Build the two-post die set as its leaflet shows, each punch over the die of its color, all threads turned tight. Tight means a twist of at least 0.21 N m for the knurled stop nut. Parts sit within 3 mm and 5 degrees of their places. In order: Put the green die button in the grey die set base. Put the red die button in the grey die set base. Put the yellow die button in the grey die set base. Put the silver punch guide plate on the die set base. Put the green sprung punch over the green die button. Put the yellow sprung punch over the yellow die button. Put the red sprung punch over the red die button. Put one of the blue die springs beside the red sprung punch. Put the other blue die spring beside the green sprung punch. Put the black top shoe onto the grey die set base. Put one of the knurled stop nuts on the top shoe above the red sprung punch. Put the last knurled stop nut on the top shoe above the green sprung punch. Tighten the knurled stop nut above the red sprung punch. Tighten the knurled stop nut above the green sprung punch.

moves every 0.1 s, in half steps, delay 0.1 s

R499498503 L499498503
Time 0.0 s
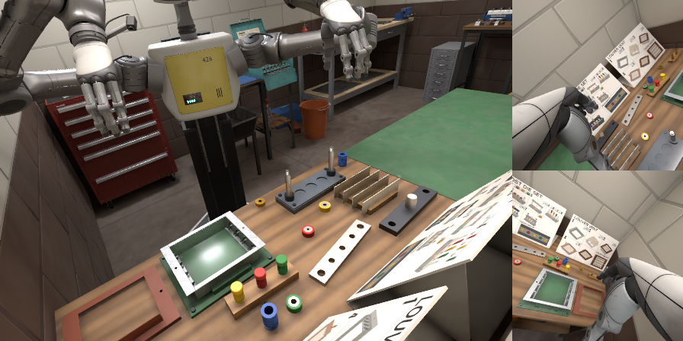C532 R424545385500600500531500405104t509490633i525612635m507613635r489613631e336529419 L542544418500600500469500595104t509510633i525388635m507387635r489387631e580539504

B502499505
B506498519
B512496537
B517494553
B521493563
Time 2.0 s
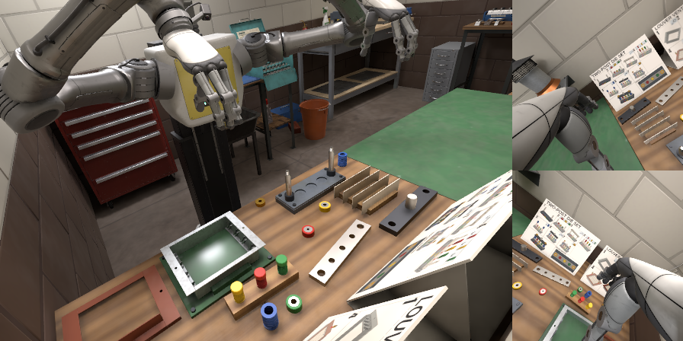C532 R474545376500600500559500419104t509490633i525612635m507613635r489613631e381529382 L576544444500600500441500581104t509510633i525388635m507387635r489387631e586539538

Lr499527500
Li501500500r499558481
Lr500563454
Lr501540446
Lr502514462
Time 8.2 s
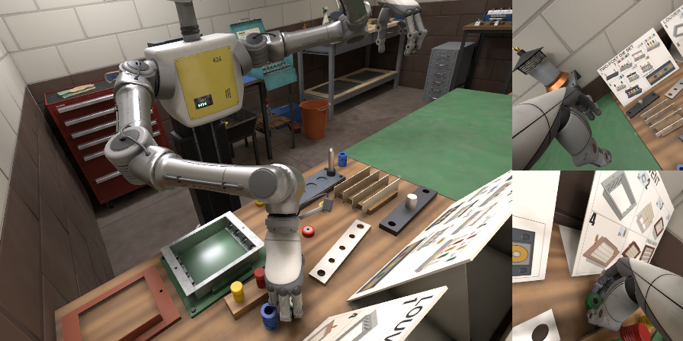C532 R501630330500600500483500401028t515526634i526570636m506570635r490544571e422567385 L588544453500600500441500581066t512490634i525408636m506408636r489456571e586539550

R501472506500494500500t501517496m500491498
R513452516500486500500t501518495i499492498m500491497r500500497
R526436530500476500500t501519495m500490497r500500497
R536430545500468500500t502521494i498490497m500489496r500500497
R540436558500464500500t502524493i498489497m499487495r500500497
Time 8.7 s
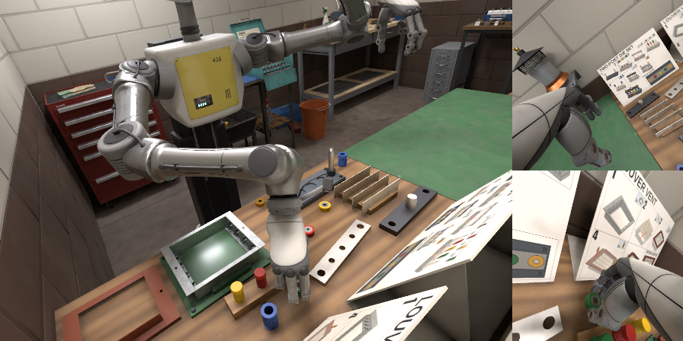C532 R505620334499600500495500400024t515529634i526570635m507568635r490544567e421563384 L588544453500600500441500581066t512490634i525408636m506408636r489456571e586539550

R540442567500462500500t502526491i498488496m499486494r500500497e499488498
R537450569502462499500t502526491r500501497
R530456570502462499500t502526491r500501497
R527460572502462499500t502526492r500501497
R523464573500462500500t502526492
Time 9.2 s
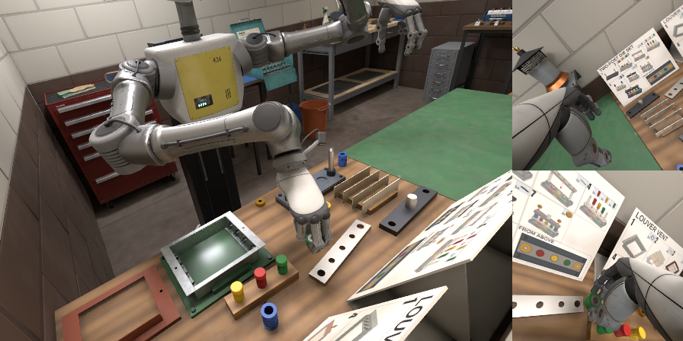C532 R515607352499600500529500404023t515529634i526569635m506568635r490545562e419558383 L588544453500600500441500581066t512490634i525408636m506408636r489456571e586539550

R521466574500462500500t502526491r499501498
R517470574502462499500t502526491i498488496r499502499
R513472576502462499500t502526491
R510476578502462499500t502526491
R508478579502462499500t502526491e498508501
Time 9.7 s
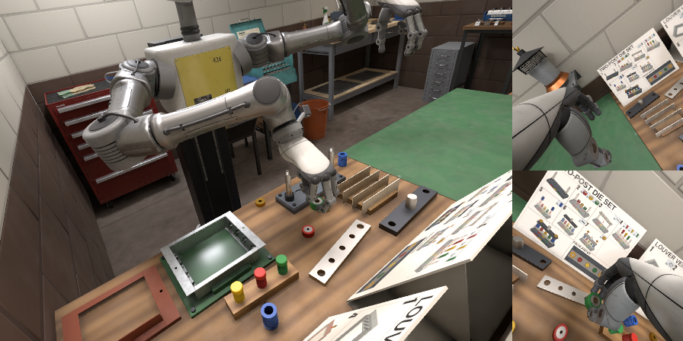C532 R520599371500600499559499420023t515529634i526569635m506568635r489547560e418555382 L588544453500600500441500581066t512490634i525408636m506408636r489456571e586539550

R504482580502460499500t502526491
R501486582502460499500t502526491
R497488584503462501500t502526491
R496492585503462501500t502526491
R490498588502462499500t502526491
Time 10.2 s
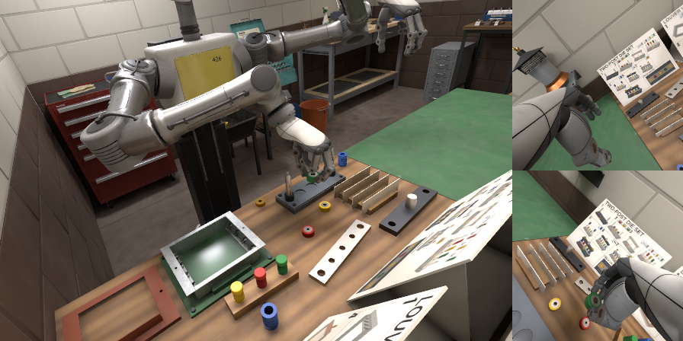C532 R521596392500600500583500445023t515529634i525569635m506568635r489547560e416556382 L588544453500600500441500581066t512490634i525408636m506408636r489456571e586539550

R484508589500462500500t501526491
R477522588500462500500t501526491
R471538581503464501500t501526491
R476554555503468501500t501526491e484546504
R485564528503474501500t501525491m500486493e482550504
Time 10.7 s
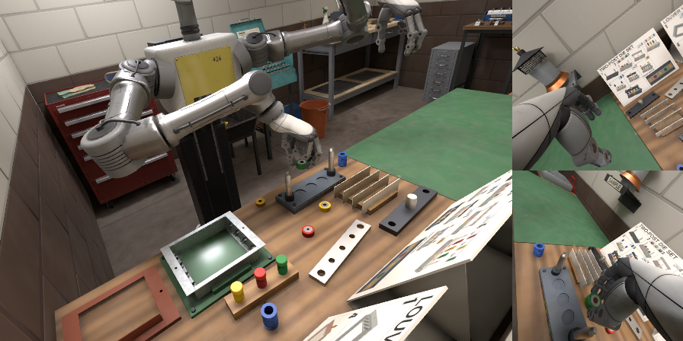C532 R517601414500600499597500475023t515529634i525569635m506568635r489547560e415560382 L588544453500600500441500581066t512490634i525408636m506408636r489456571e586539550

R493582508502484499500t501525491e485558510
R496590502502492499500t501525491
R496576500t501526492
R496550500t501526492
R496522500t501526492
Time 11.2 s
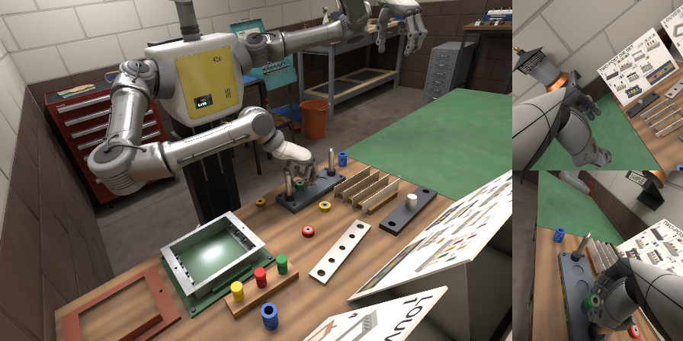C532 R516621415500600500599500486023t515529634i525569635m507567635r489547560e411572384 L588544453500600500441500581066t512490634i525408636m506408636r489456571e586539550

Rt501526491
R498498501t501526491
Rt501526491
Rt501526491
Rt501526492
Rt501526492
R497498499t501526492
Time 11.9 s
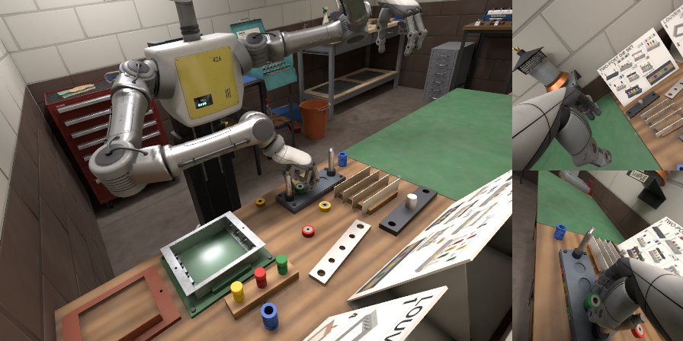C532 R516623415500600500599500486023t515529634i525569635m507567635r489547560e411574384 L588544453500600500441500581066t512490634i525408636m506408636r489456571e586539550

R496502497499500498500t501526491
R496508497t501526491
R497510499t501526491
R498506501t501526492
R496502502t501526492
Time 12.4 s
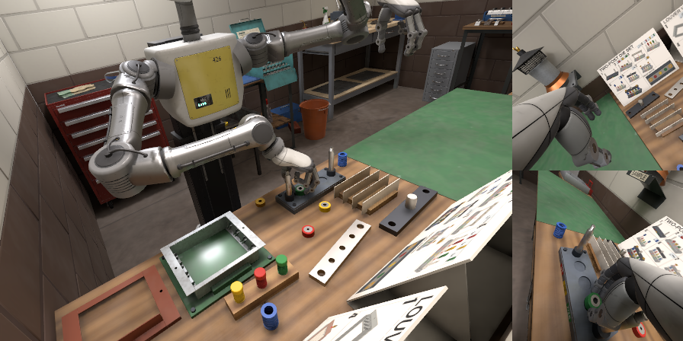C532 R516625415501600500599499486023t515529634i525569635m507567635r489547560e410575384 L588544453500600500441500581066t512490634i525408636m506408636r489456571e586539550

Rt501526491
Rt501526491
Rt500520494i499492498m500490496
Rt500507499i500497500m500496499
R497500499t500499500i500501500m500501500
hold
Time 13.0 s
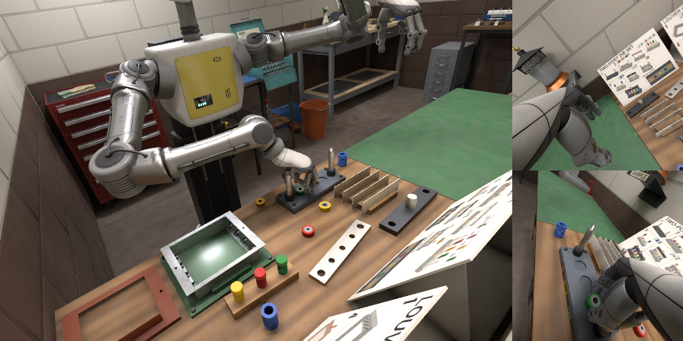C532 R516625415501600500599499486024t515529634i526569635m507568635r489547560e410575385 L588544453500600500441500581066t512490634i525408636m506408636r489456571e586539550

Rt500499500
R498498501i500501500m500500499
R498492501t500497500i500503500m500502500
R496474502t499494500i500508500m500509500r500499503
R496452502t499491500i500511500m500513500r500497506
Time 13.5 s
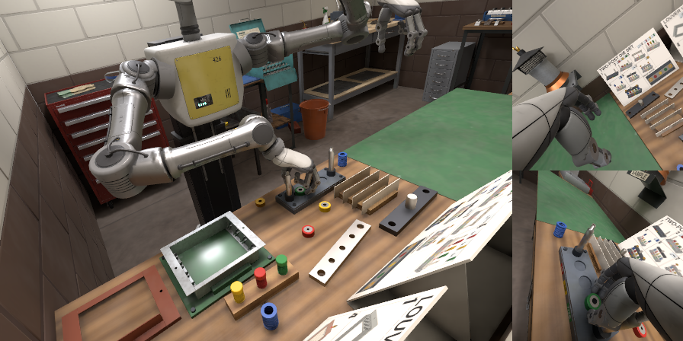C532 R516625415500600500599500486029t515526634i526572635m507570635r489547560e410575385 L588544453500600500441500581066t512490634i525408636m506408636r489456571e586539550

R496434502500502500500t499494500i500508500r501497507
R500428500500504500500m500505500r501498507
R510440497500506500500r500499505
R521456489500508500500t500501500
R540466469500514500500r500500502e541490506
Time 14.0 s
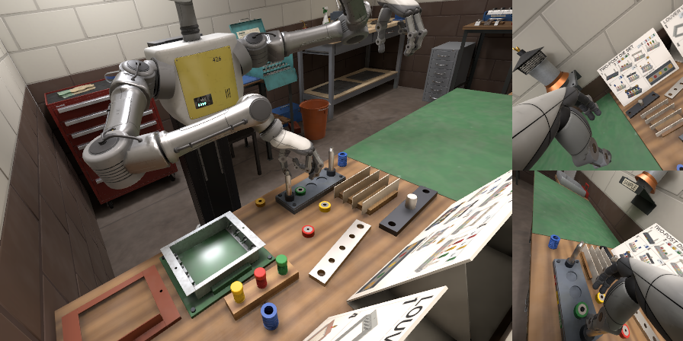C532 R516610415501600500599499483048t513518634i526582635m507582635r489543569e412567383 L588544453500600500441500581066t512490634i525408636m506408636r489456571e586539550

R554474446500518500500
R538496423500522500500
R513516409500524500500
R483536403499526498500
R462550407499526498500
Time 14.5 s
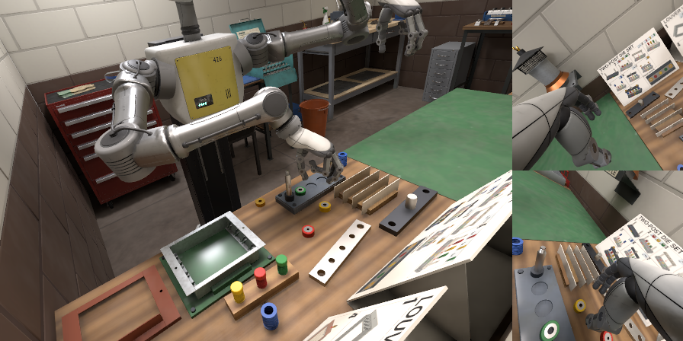C532 R526607400500600501594501467047t513519634i526582635m507582635r489543571e418564383 L589544453500600500441500581066t512490634i525408636m506408636r489456571e586539549

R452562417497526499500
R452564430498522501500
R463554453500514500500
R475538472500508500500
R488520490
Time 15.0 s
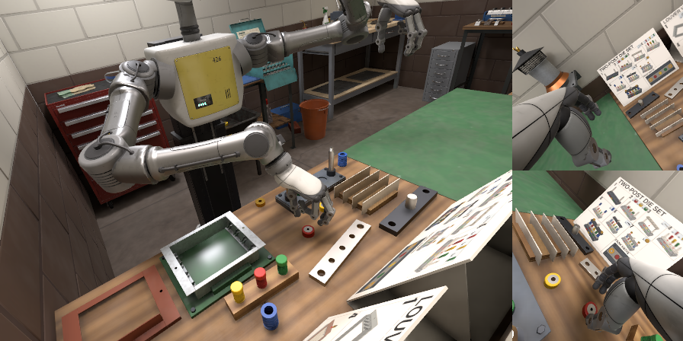C532 R516622380500600501586501449046t513519634i526582635m507582635r489543571e408570383 L588544453500600500441500581066t512490634i525408636m506408636r489456571e586539550

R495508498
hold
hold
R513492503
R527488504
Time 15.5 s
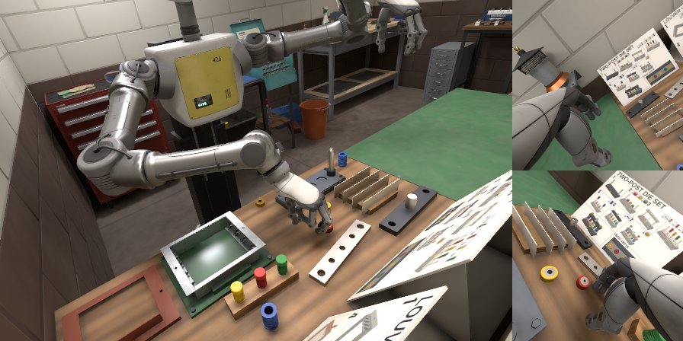C532 R515625379500600500585500448046t513519634i526582635m507582635r489543571e406571383 L588544453500600500441500581066t512490634i525408636m506408636r489456571e586539550

R541490511e547506508
R547496513
R539502512
R524506508
hold
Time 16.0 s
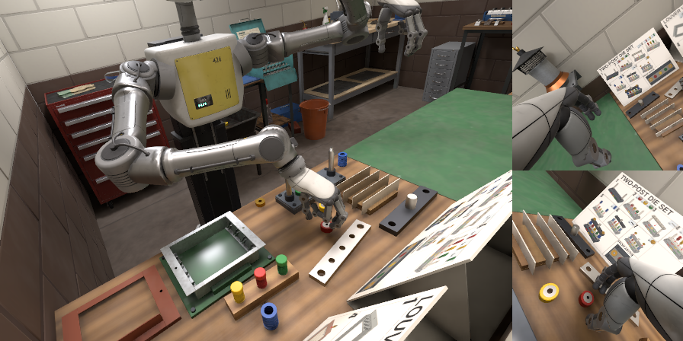C532 R525624381499600501586501448046t513519634i526582635m507582635r489543571e416571385 L588544453500600500441500581066t512490634i525408636m506408636r489456571e586539549

R499500503
hold
hold
R504502500
R509506500
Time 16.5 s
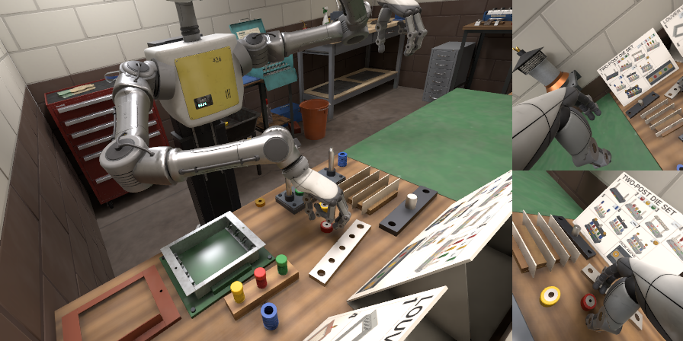C532 R526625381500600500585500448046t513519634i526582635m507582635r489543571e418572385 L588544453500600500441500581066t512490634i525408636m506408636r489456571e586539549

R505510502
R499514503497500499500
R496520502
R496520502
R498514501
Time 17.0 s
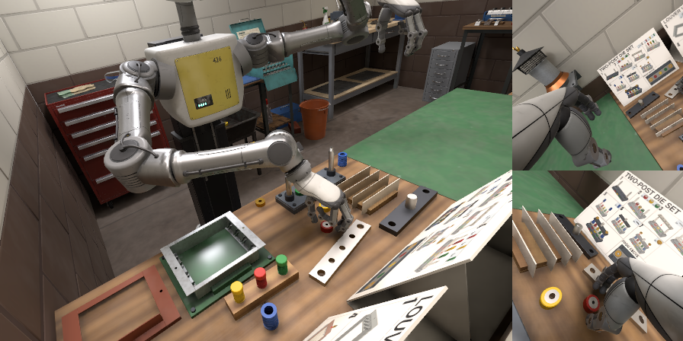C532 R528628381500600499586500448046t513519634i526582635m507582635r489543571e419574386 L588544453500600500441500581066t512490634i525408636m506408636r489456571e586539549

R498504501
hold
hold
R496496500t501503500i500497500m500497500
R496494500502500499500t501505500i500496500m500496500
Rm500496500
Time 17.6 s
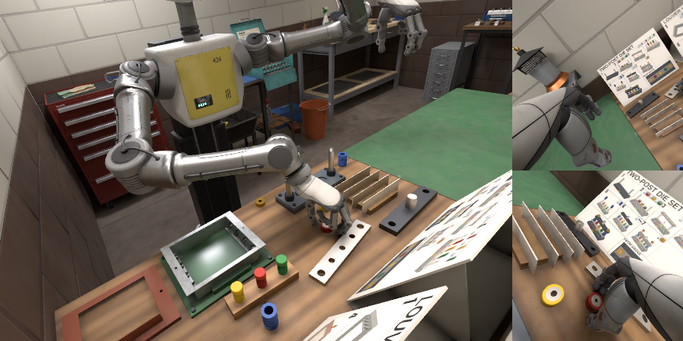C532 R528630381500600499585500448046t514520634i526581635m507582635r489543571e419574386 L588544453500600500441500581066t512490634i525408636m506408636r489456571e586539549

R498498501t501504500i500496500m500496500
R498500501t501503500i500496500m500496500
Rt501503500i500496500m500496500
Rt501503500i500496500m500496500
Rt501503500i500496500m500496500
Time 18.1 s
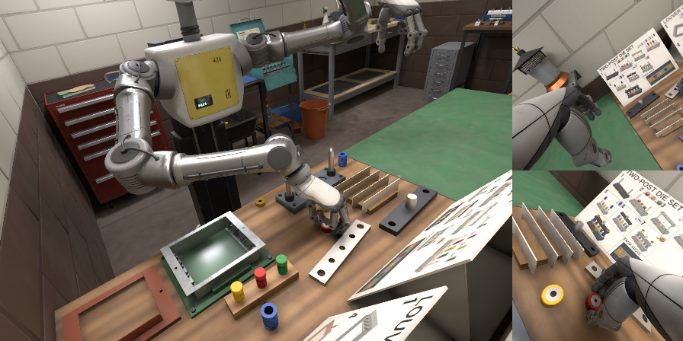C532 R528630381500600500585500448033t515526634i526575635m507575635r489543571e419574386 L588544453500600500441500581066t512490634i525408636m506408636r489456571e586539549

Rt501504500i500496500m500496500
Ri500496500m500496500
Rt500499500i500501500m500501500
Rt501510498i499496499m500496499r500500499
R496488502t502521494i498491498m500492497r500500497
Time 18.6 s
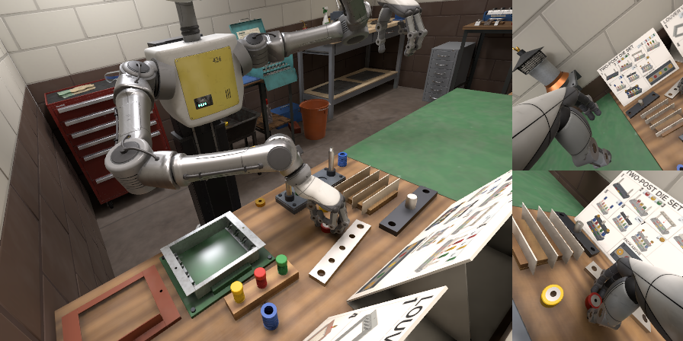C532 R528630381500600500585500448027t515528634i526571635m507571635r489543571e419574386 L588544453500600500441500581066t512490634i525408636m506408636r489456571e586539549

R497476508t503528490i498487496m500487495
R496460524t502526491i498487496r500500497
R496450545t502526491i498485495m499486494r500500497
R496450569t502525491m499485494r500500497e513486500
R499456588t502526491r500500497e522492504
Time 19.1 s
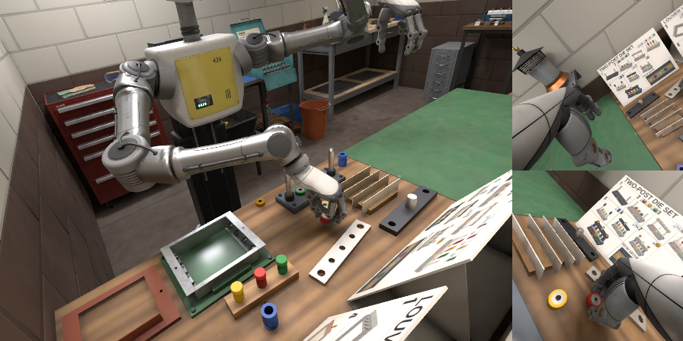C532 R528623386500600500585500448023t515531634i526571635m507571635r489543567e419571385 L588544453500600500441500581066t512490634i525408636m506408636r489456571e586539549

R503470599t502526491m500487495r500501497
R505482605t502526491r500501497
R510496605t502526491r500501497
R513504603t502526491
R518514594t502526491r500501498
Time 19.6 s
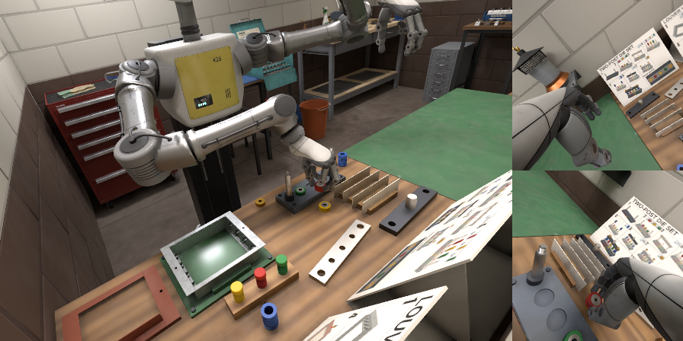C532 R529617410501600500585499448023t515531634i526570635m507570635r489544563e427570387 L588544453500600500441500581066t512490634i525408636m506408636r489456571e586539550

R521522581t502526491e554526531
R518522558t502526491r499502499
R511518535t502526491
R504510513t502526491
Rt502526491
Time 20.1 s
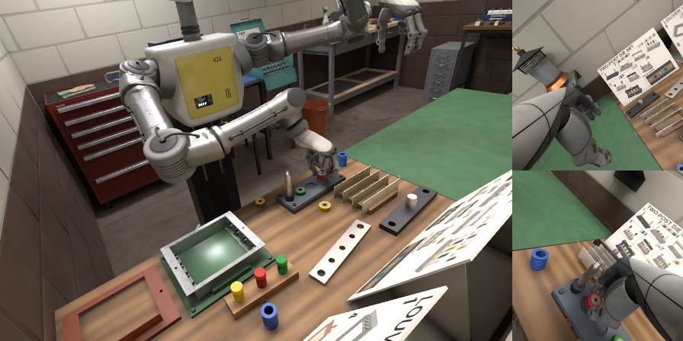C532 R534622428500600500585500448023t515531634i526570635m507570635r489546560e438574393 L588544453500600500441500581066t512490634i525408636m506408636r489456571e586539549

Rt502526491
Rt502526491
Rt502526491
R496498502t502526491
Rt502526491
R496500500501500497500t501526491
R493504499503500496500t501526491
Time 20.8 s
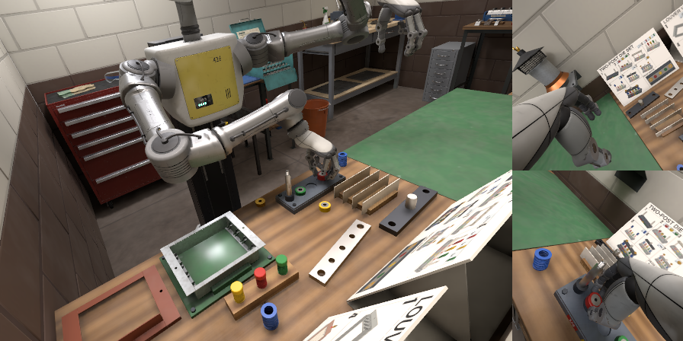C532 R534623429501600500586500448023t515531634i526570635m507570635r488547560e438575394 L588544453500600500441500581066t512490634i525408636m506408636r489456571e586539549

R493508499t501526491
R496510500t501526491
R498506501t501526491
R498502501t501526491
Rt501526491
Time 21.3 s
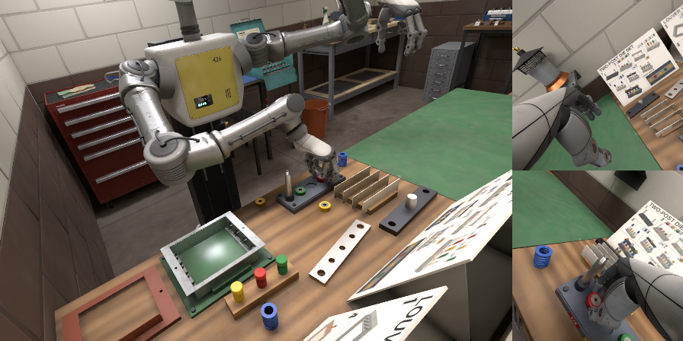C532 R534625429501600501585499448023t515531634i526570635m507570635r488547560e437577394 L588544453500600500441500581066t512490634i525408636m506408636r489456571e586539549

Rt501526491
Rt501520494i498489497m499490496
R498500501t500507498i499496499m500496499
Rt500499500i500501500m500501500
hold
Ri500501500m500501500
Rt500499500i500501500m500501500
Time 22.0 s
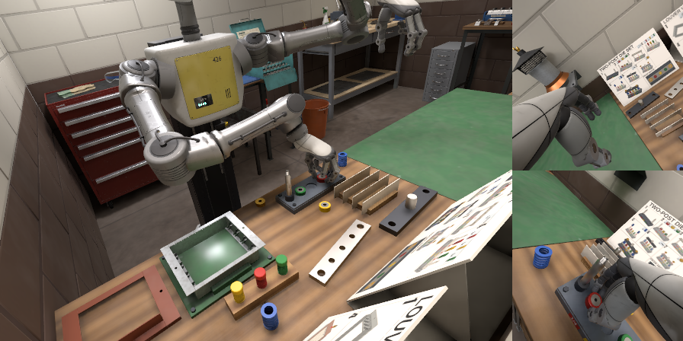C532 R534625429501600501585499448026t515529634i526572635m507571635r488547560e437577394 L588544453500600500441500581066t512490634i525408636m506408636r489456571e586539549

R496496500t500497500i500503500m500503500
R496484500t499492500i500507500m500508500r500499503
R495470494t498489500i500510500m500511500r500499506
R489460474498498501500t499492500i500507500m500508500
R481460449498494501500t499496500r501499506
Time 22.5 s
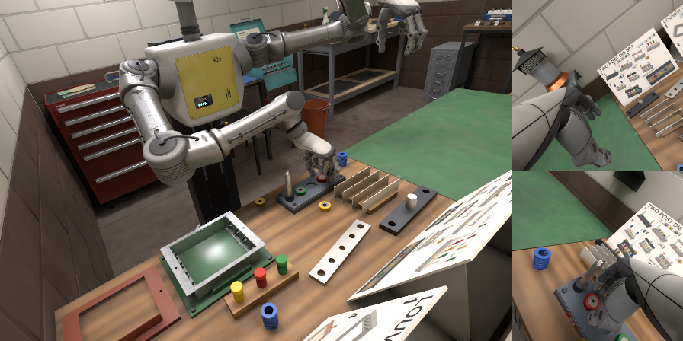C532 R534622428502600501585499448040t514523634i526579635m507579635r489546563e437575393 L588544453500600500441500581066t512490634i525408636m506408636r489456571e586539549

R478466420500492500500r501498505e451482473
R481478400500490500500
R488508401501490502500r500499503
R498532416498492501500
R501544448498494501500
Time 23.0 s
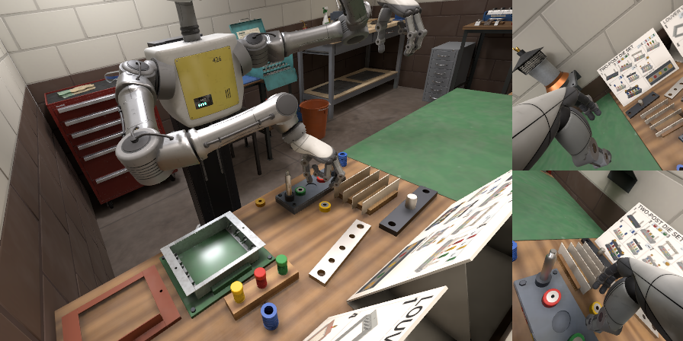C532 R530617408500600501589500454048t513519634i526582635m507583635r489544570e426570387 L588544453500600500441500581066t512490634i525408636m506408636r489456571e586539549

R501538475
R499524494
R497508499
hold
hold
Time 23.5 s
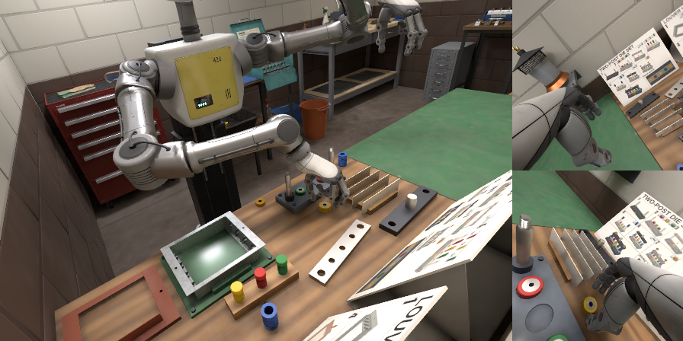C532 R531625401500600500590500457048t513519634i526582635m507583635r489544571e423573387 L588544453500600500441500581066t512490634i525408636m506408636r489456571e586539550

R496510502t500502500i500498500m500498500
R496520502t501505500i500495500m500495500
R496524502
R498520501t501504500i500495500m500495500
R498512501t501503500i500495500m500495500
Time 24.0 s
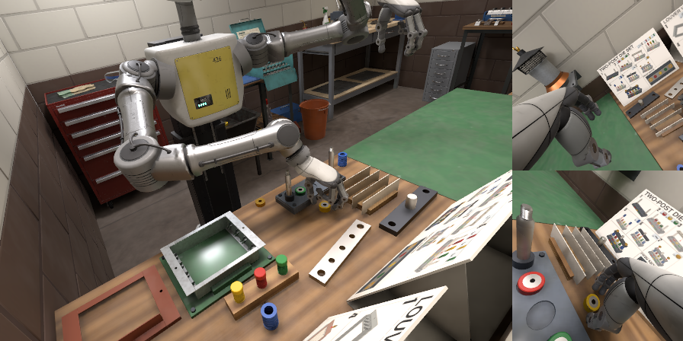C532 R530628401500600500590500457040t514522634i526578635m507579635r489544571e423574387 L588544453500600500441500581066t512490634i525408636m506408636r489456571e586539549

Rt500503500i500495500m500495500
Rt500503500i500495500m500495500
R496498502t500503500i500495500m500495500
Rt501503500i500495500m500495500
Rt501504500i499495500m500495500
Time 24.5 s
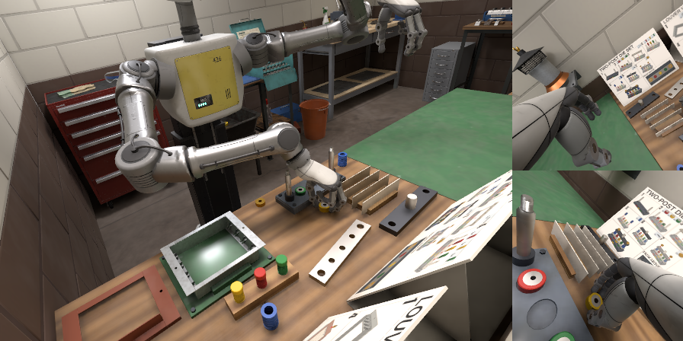C532 R531630401500600500590500457029t515526634i526571635m507572635r489544571e423575388 L588544453500600500441500581066t512490634i525408636m506408636r489456571e586539549

Rt500499500i499499500m500499500
Rt501510498i499495498m500496498r500500499
Rt502521494i499491497m500492496r500500497
Rt503529490i498487495m500488494
R496488500t502528491r500500497
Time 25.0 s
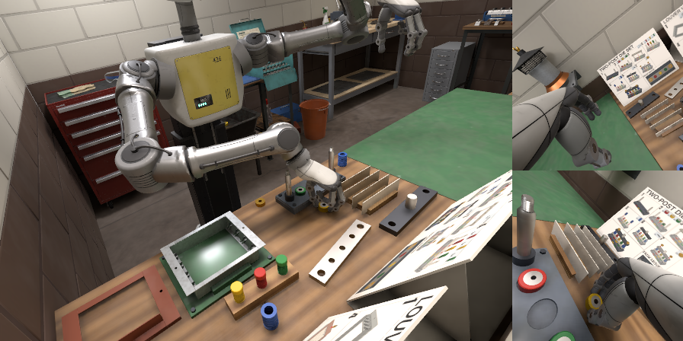C532 R531630401500600500590500457024t515528634i526568635m507569635r489544570e423575388 L588544453500600500441500581066t512490634i525408636m506408636r489456571e586539549

R495476503t502527491i498486495m499487495r500500497e502496499
R492458511500502500500t502527492r500500497e501490497
R487448527500504500500t502527491i498486496r500500497
R481450552500508500500t502527491r500501497
R481462574500510500500t502527491r500501497
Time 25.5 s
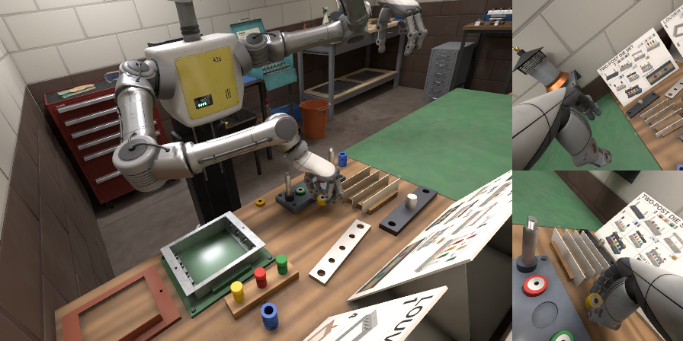C532 R529623403500600500590500455023t515529634i527568635m506569635r489544566e423573387 L588544453500600500441500581066t512490634i525408636m506408636r489456571e586539549

R482486585500510500500t502527491r500501497
R483506578500510500500t502527491r500501497
R487518554t502527491i497486495
R490520530t502527491r500501498
R493514513t502527491r500501499
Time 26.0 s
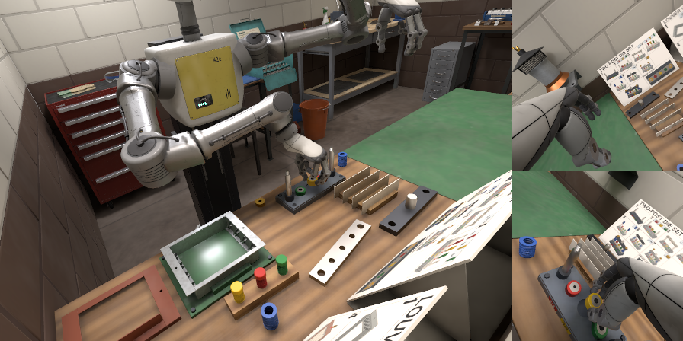C532 R525621421500600500586499448023t515529634i526568635m506569635r489545561e428573388 L588544453500600500441500581066t512490634i525408636m506408636r489456571e586539549

R496504504t502527491
Rt502527491
Rt502527491
Rt502527491
Rt502527491
Rt501527491
R498500501t501527491
R498504501499500498500t501527491
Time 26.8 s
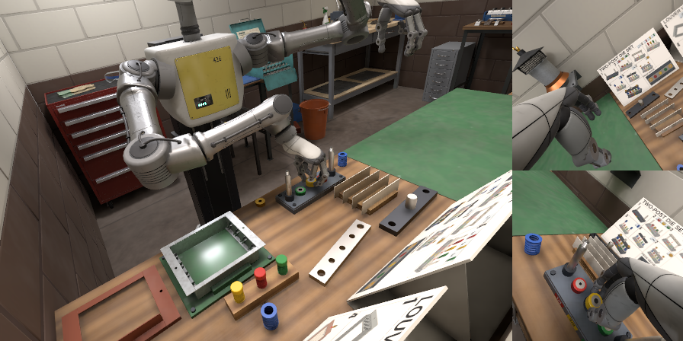C532 R525623422500600500586500448023t515529634i526568635m506568635r489546560e428574389 L588544453500600500441500581066t512490634i525408636m506408636r489456571e586539549

R498510501t501527491
R497512499t501527491e495516503
Rt501527491
Rt501527491
Rt501527491
